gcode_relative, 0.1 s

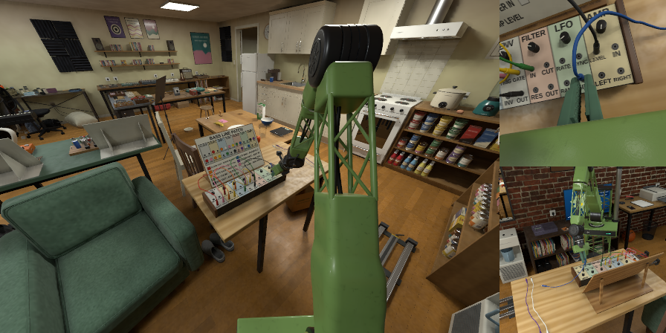R 825 25 877, 47 33 -82, 57 -82 0, 9. Base. Head -2 35. Camera 28 192 1493, 82 -3 -57, -3 -100 0

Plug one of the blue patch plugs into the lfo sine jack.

G91 G1 X0.0 Y-0.1 Z-2.2 A0.0 B0.0 C0.0 S0.0
